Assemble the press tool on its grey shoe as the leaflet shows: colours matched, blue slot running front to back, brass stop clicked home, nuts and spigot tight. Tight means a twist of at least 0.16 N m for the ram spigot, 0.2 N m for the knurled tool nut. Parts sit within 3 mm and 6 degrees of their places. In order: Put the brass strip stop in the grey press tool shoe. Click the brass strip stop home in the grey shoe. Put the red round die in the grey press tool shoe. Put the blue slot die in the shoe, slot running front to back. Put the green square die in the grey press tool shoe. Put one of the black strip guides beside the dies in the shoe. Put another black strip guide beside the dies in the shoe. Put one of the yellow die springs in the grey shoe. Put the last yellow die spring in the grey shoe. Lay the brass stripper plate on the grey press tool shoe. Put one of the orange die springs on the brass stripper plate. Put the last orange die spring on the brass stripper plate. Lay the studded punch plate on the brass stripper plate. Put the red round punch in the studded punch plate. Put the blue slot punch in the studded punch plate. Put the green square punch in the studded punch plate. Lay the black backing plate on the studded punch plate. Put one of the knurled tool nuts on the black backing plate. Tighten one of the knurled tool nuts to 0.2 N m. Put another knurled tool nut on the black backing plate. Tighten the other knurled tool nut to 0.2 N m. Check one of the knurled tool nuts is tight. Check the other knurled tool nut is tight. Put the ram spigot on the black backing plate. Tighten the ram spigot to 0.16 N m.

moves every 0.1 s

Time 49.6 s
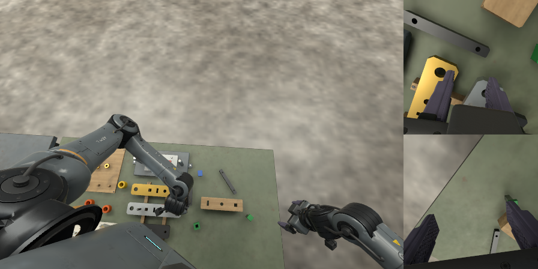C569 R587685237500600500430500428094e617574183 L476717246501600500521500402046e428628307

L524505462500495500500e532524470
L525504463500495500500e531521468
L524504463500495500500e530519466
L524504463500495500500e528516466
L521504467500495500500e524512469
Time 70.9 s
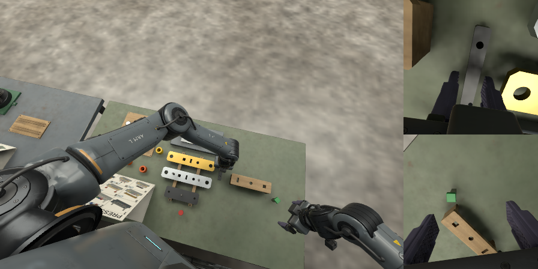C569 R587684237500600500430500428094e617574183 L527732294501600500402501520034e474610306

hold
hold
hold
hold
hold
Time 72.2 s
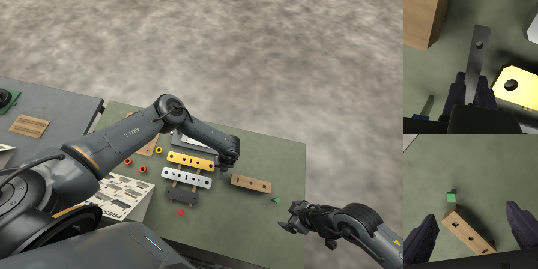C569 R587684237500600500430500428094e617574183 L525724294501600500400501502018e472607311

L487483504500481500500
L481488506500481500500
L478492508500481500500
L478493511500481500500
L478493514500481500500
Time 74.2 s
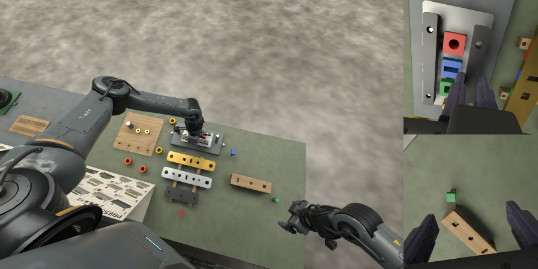C569 R587685237500600500430500428094e617574183 L490716329500600500476500403018e429603325

hold
hold
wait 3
L501499501
hold
hold
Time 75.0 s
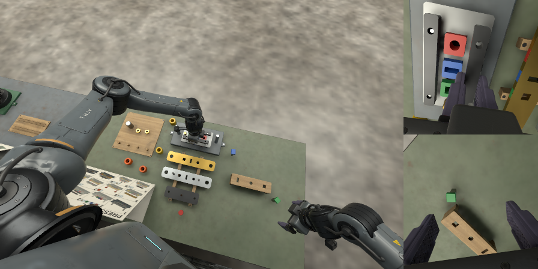C569 R587685237500600500430500428094e617574183 L490716330500600500476500403018e430603325

hold
L500506499500499500500
L500513499
L499514499
L500511500
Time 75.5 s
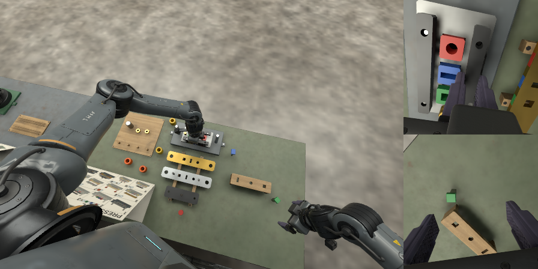C569 R587685237500600500430500428094e617574183 L490721329500600500476500403018e431606324

L500506500
hold
L500500500
hold
L500501500500500500510
L500501500500500500505
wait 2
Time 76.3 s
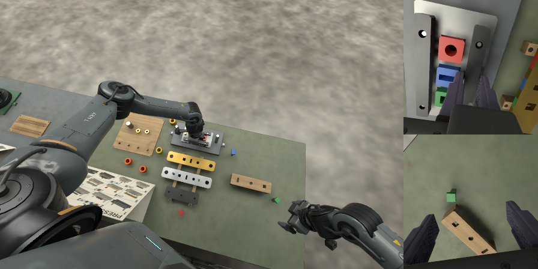C569 R587685237500600500430500428094e617574183 L490722329500600500476500403027e431607324

L499499502
L496489500e493491505
L489480497500500500531e484485507
L472484494
L455495490
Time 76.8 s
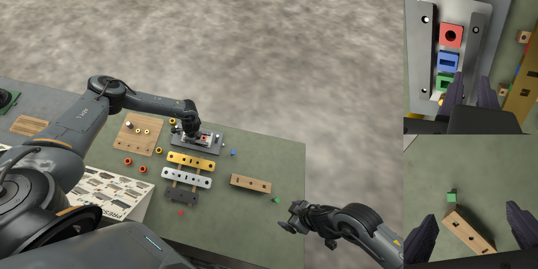C569 R587685237500600501430500428094e617574183 L484716328500600501476501403024e424602325

L448501487
L448501488
L449500489
L448501488
L448501488
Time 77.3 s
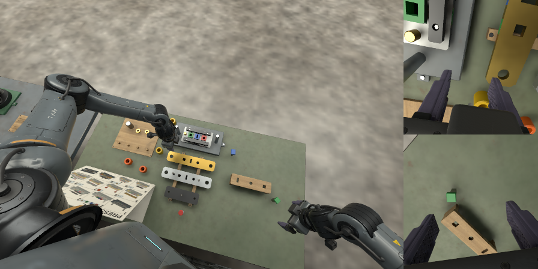C569 R587685237500600500430500428094e617574183 L458717322500600501476501403054e399597322

L451501489
L459500491e472486490
L470500492
L485500497
L495500499
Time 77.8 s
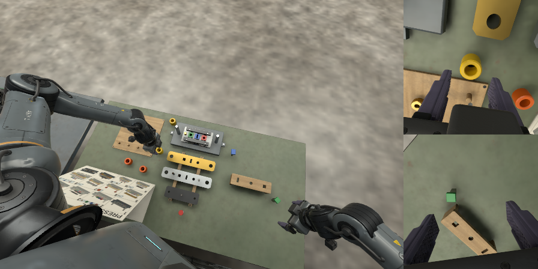C569 R587685237500600500430500428094e617574183 L436717317500600501476501403054e385591317

hold
hold
L500509500
L501518500
L501520500
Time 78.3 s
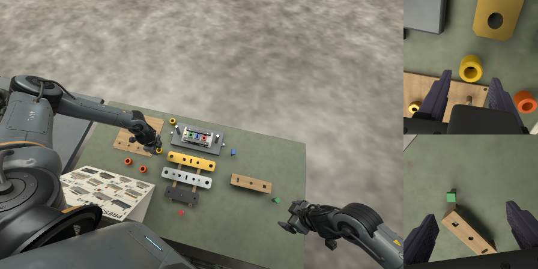C569 R587685237500600500430500428094e617574183 L436721317500600500476500403054e387594317

L501519501
L500517500
L500514500
hold
L500502500
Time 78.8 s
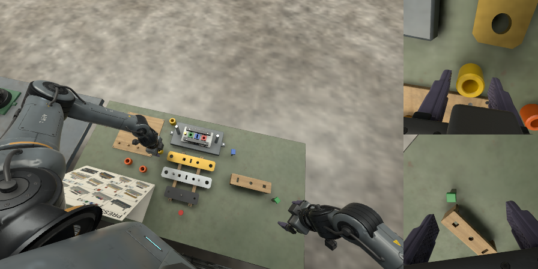C569 R587685237500600500430500428094e617574183 L436729317500600500476500403054e390598317

L500500500500500500500
L500500500499500500460
L500500500500500500460
L501500501500500500460
L500500500500500500460
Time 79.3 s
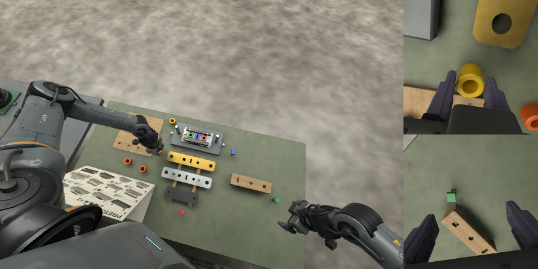C569 R587685237500600500430500428094e617574183 L437729317500600500476500403037e391599317

L500500500500500500463
hold
L500500500
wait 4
L502484500
L507470501
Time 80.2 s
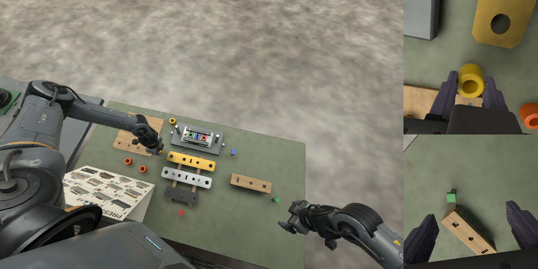C569 R587684237500600500430500428094e617574183 L437726317500600500476500403037e389597317

L523471505
L541479507e523500513
L552487507e535506516
L553491508
L551490508
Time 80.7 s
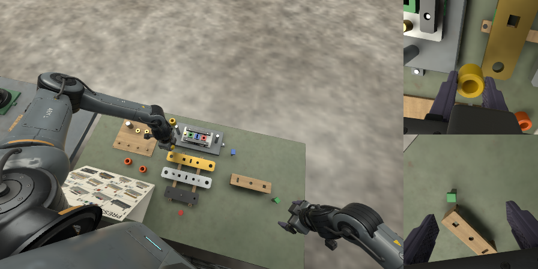C569 R587684237500600500430500428094e617574183 L458715321500600500476500403037e401597323

L551486508
L551483508
L550481508
L548478507
L547475507e540493507
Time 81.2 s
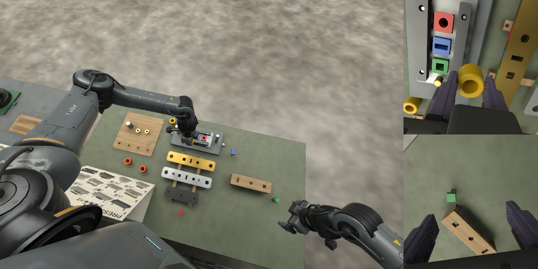C569 R587684237500600500430500428094e617574183 L485705325500600500476500403037e422598327

L547474508e541490506
L547474508
L548478507
L547484507
L541491506
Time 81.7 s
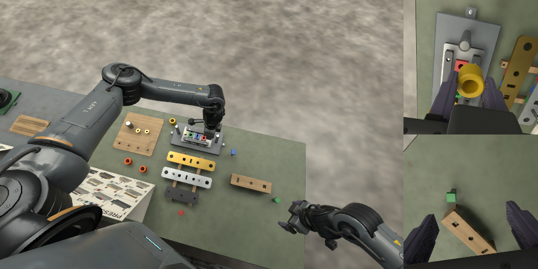C569 R587684237500600500430500428094e617574183 L509694328500600500476500403037e445594328

L531497505
L516500503
hold
hold
hold
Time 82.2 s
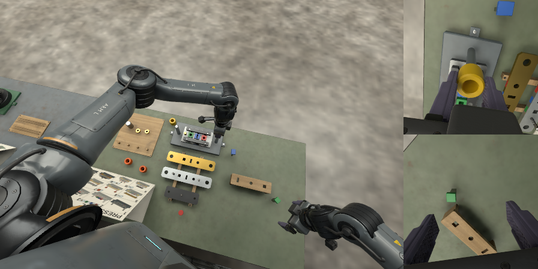C569 R587684237500600500430500428094e617574183 L520692330500600500476500403037e453594326

hold
hold
L499507500
L499514499
L500517499
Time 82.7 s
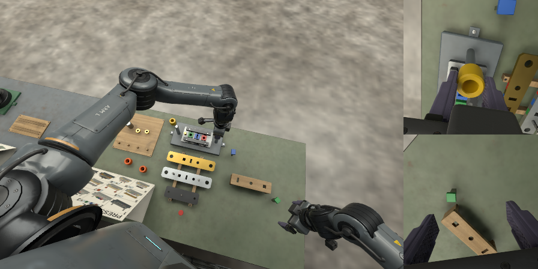C569 R587684237500600500430500428094e617574183 L520696330500600500476500403037e453596325

L501518500
L500526500
L500535500
L500539500
L500538500
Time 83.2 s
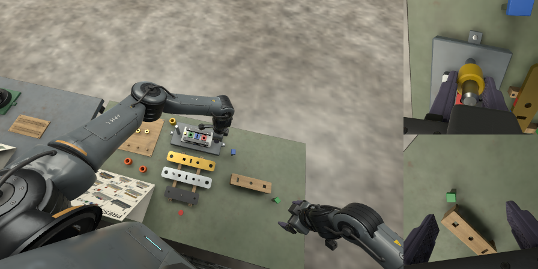C569 R587684237500600500430500428094e617574183 L520713330500600499476499403037e458604320

L500532500e513514486
L500525500e511510489
L500514500
hold
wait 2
L500501501500500500510
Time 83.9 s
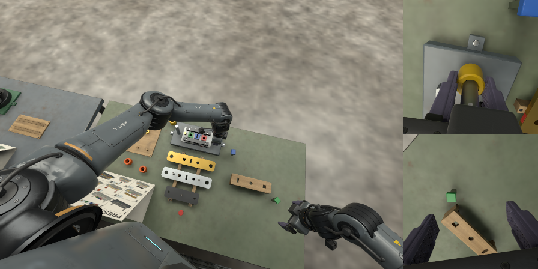C569 R587684237500600500430500428094e617574183 L520722330500600500476500403037e462609315

L500501501500500500506
hold
hold
hold
L500500500
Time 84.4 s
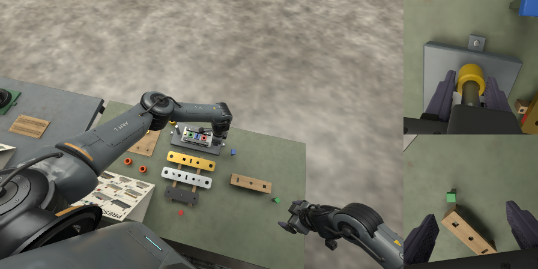C569 R587684237500600500430500428094e617574183 L520723330500600500476500403043e462609315

L500491500
L500477500
L499462501500500500511
L497453502
L487458509
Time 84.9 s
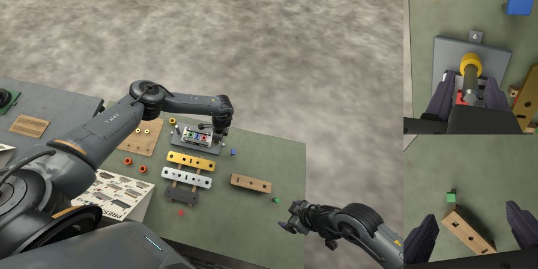C569 R587684237500600500430500428094e617574183 L519708330500600500476500403043e456602322

L470475518
L457494525e463489513
L454508529e466494508
L457514530e470499504
L457516530e473501502
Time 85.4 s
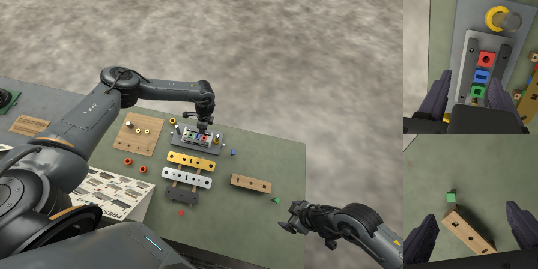C569 R587684237500600501430500428094e617574183 L499705344500600500476500403054e438597328

L456516529e475501501
L456516529e477501500
L456515527e478501499
L453515524e478501498
L451513521
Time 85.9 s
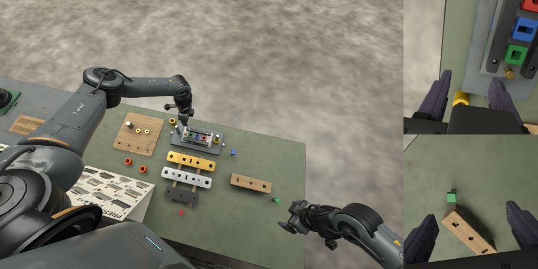C569 R587685237500600501430500428094e617574183 L474713359500600499476499403054e426598328

L449511517
L453507512
L461504506
L477502503
L490501501
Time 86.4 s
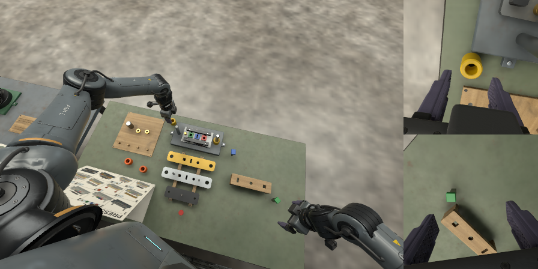C569 R586685237500600500430500428094e617574183 L452717365500600499476499403054e413597326

hold
hold
hold
L502508499
L504516499
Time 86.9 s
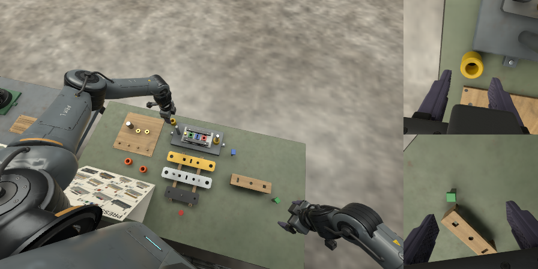C569 R587685237500600500430500428094e617574183 L452720365500600500476500403054e414598326

L505520498
L503519499501500500500
L501517499
L500513499
L500507500
